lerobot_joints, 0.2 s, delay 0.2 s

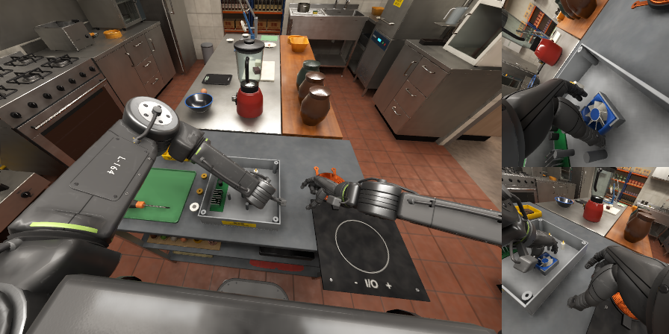R joints 76 72 -102 137 36 -41 86, 401 -142 152, -6 43 -90, 99 15 0, 40, tips 13 3 105, 12 75 105, 6 36 62, -9 34 55, -18 33 50. L joints 91 10 -129 108 40 -74 116, 455 17 53, 1 14 -99, -100 2 -1, 75, tips 12 5 105, 20 -83 106, 5 -83 105, -8 -34 56, -18 -32 50. Torso joints 820. Base. Head 6 52. Camera 129 6 624, 62 6 -78, 10 -99 0
{"right_j1.pos": 76.1, "right_j2.pos": 71.9, "right_j3.pos": -102.0, "right_j4.pos": 137.3, "right_j5.pos": 35.9, "right_j6.pos": -40.8, "right_j7.pos": 86.1, "right_grip.pos": 50, "right_thumb_x.pos": 13.0, "right_thumb_y.pos": 2.8, "right_thumb_z.pos": 104.9, "right_index_x.pos": 12.4, "right_index_y.pos": 75.5, "right_index_z.pos": 105.3, "right_middle_x.pos": 5.7, "right_middle_y.pos": 36.3, "right_middle_z.pos": 62.0, "right_ring_x.pos": -8.6, "right_ring_y.pos": 33.6, "right_ring_z.pos": 55.4, "right_little_x.pos": -17.9, "right_little_y.pos": 32.8, "right_little_z.pos": 50.2, "left_j1.pos": 91.1, "left_j2.pos": 9.6, "left_j3.pos": -128.5, "left_j4.pos": 108.4, "left_j5.pos": 40.5, "left_j6.pos": -73.6, "left_j7.pos": 115.8, "left_grip.pos": 93, "left_thumb_x.pos": 12.2, "left_thumb_y.pos": 4.6, "left_thumb_z.pos": 104.7, "left_index_x.pos": 20.0, "left_index_y.pos": -83.0, "left_index_z.pos": 105.7, "left_middle_x.pos": 5.3, "left_middle_y.pos": -83.3, "left_middle_z.pos": 105.4, "left_ring_x.pos": -8.1, "left_ring_y.pos": -33.7, "left_ring_z.pos": 55.7, "left_little_x.pos": -17.9, "left_little_y.pos": -32.4, "left_little_z.pos": 49.7, "t1.pos": 820.4, "forward.pos": 0.0, "left.pos": 0.0, "turn_left.pos": 0.0, "pan.pos": 5.7, "tilt.pos": 51.5}

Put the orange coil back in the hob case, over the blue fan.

{"right_j1.pos": 76.3, "right_j2.pos": 72.0, "right_j3.pos": -102.0, "right_j4.pos": 137.3, "right_j5.pos": 36.2, "right_j6.pos": -40.9, "right_j7.pos": 86.0, "right_grip.pos": 50, "right_thumb_x.pos": 12.9, "right_thumb_y.pos": 2.9, "right_thumb_z.pos": 104.9, "right_index_x.pos": 12.5, "right_index_y.pos": 75.6, "right_index_z.pos": 105.3, "right_middle_x.pos": 5.7, "right_middle_y.pos": 36.3, "right_middle_z.pos": 62.0, "right_ring_x.pos": -8.8, "right_ring_y.pos": 33.8, "right_ring_z.pos": 54.9, "right_little_x.pos": -17.6, "right_little_y.pos": 32.8, "right_little_z.pos": 50.3, "left_j1.pos": 100.1, "left_j2.pos": 12.5, "left_j3.pos": -123.6, "left_j4.pos": 115.4, "left_j5.pos": 49.0, "left_j6.pos": -76.0, "left_j7.pos": 112.3, "left_grip.pos": 94, "left_thumb_x.pos": 12.3, "left_thumb_y.pos": 5.0, "left_thumb_z.pos": 104.7, "left_index_x.pos": 20.1, "left_index_y.pos": -83.1, "left_index_z.pos": 105.6, "left_middle_x.pos": 5.3, "left_middle_y.pos": -83.5, "left_middle_z.pos": 105.4, "left_ring_x.pos": -8.1, "left_ring_y.pos": -33.5, "left_ring_z.pos": 54.9, "left_little_x.pos": -17.5, "left_little_y.pos": -32.5, "left_little_z.pos": 49.3, "t1.pos": 819.2, "forward.pos": 0.0, "left.pos": 0.1, "turn_left.pos": 0.0, "pan.pos": 5.7, "tilt.pos": 51.5}
